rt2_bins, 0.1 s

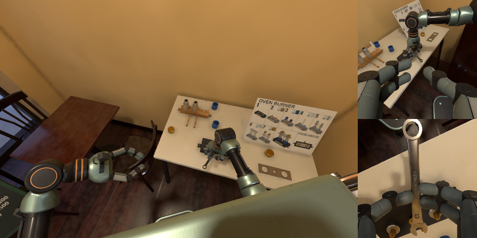R 405 -273 92, 5 6 -100, 76 65 8, 7, tips 0 -14 130, 12 10 131, -12 10 131. L 331 74 400, 11 -88 -47, -99 -7 -11, 18, tips 0 18 145, 12 -17 146, -12 -17 146. Base. Head -13 53. Camera 125 -15 884, 58 -14 -80, -23 -97 0

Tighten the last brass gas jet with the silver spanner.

0 117 111 128 127 128 145 255 128 128 128 128 128 128 128 128 128 128 128 128 128 128 128 219 128 128 128 128 128 128 128 128 128 128 128 128 128 128
